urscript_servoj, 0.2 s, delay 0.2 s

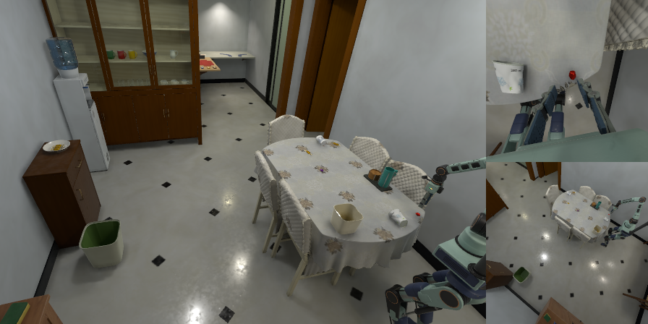R joints 67 40 48 113 -42 45 -7, 419 -219 892, 1 1 -100, 20 -98 -1, 51. Torso joints 366. Base. Camera -307 1501 2031, 76 -35 -55, -38 -92 6
servoj([1.1770, 0.7045, 0.8308, 1.9796, -0.7267, 0.7819, -0.1209])
rq_move(161)
set_torso([0.366])
set_base([0.000, 0.000, 0.0000])

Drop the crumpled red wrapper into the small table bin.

servoj([1.1401, 0.7775, 0.7312, 1.9650, -0.7906, 0.7017, -0.0777])
set_base([0.000, 0.000, 0.0001])
